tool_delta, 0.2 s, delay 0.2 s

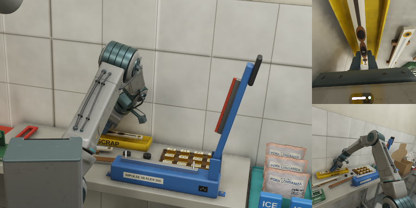R -156 712 1534, -49 83 27, -24 17 -96, 17. Base. Camera 1602, 2 36 93, 100 -5 0

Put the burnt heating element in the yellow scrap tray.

R512504519500500500483 B500500500
